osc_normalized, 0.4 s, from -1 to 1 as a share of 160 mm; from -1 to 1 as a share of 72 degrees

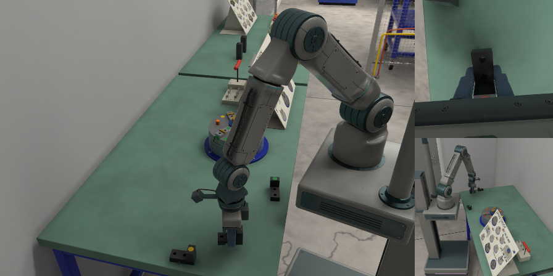R 285 396 884, 0 0 -100, 49 -87 0, 30. Base. Camera -47 1029 1679, 44 -71 -55, -86 -51 -4

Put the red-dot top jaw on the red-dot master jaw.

[0.149, -0.449, 0.118, 0.000, 0.000, -0.416, 1.00, 0.000, 0.000, 0.000]
